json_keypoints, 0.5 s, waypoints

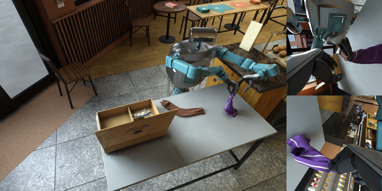R 551 90 201, 80 -37 -47, 42 91 0, 0, tips 15 40 125, 21 48 125, 5 48 125. L 594 106 290, 35 -62 -71, 87 49 0, 25, tips 15 -26 124, 21 -67 125, 4 -66 125. Base. Camera 1238 -887 1162, -67 22 -70, 33 94 -2
{"right": {"points": [454.6, 134.0, 257.7, 546.7, 80.8, 201.1, 555.0, 99.0, 201.2], "thumb": [14.9, 40.3, 124.9], "index": [21.4, 47.8, 124.8], "middle": [4.7, 48.3, 125.4]}, "left": {"points": [552.2, 180.0, 375.0, 613.8, 117.3, 290.3, 574.4, 95.1, 290.1], "thumb": [15.1, -26.4, 124.5], "index": [20.9, -67.0, 125.2], "middle": [3.8, -66.2, 125.1]}, "base": [0.0, 0.0, 0.000]}

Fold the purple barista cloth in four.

{"right": {"points": [454.5, 134.0, 257.6, 546.6, 80.9, 201.1, 555.0, 99.0, 201.1], "thumb": [17.2, 62.7, 115.5], "index": [19.4, 34.5, 119.1], "middle": [4.8, 41.9, 122.1]}, "left": {"points": [552.2, 180.0, 374.9, 613.3, 116.9, 290.1, 574.9, 95.4, 290.0], "thumb": [14.9, -26.7, 124.4], "index": [21.0, -67.1, 125.1], "middle": [3.9, -65.5, 125.2]}, "base": [0.0, -0.1, 0.000]}
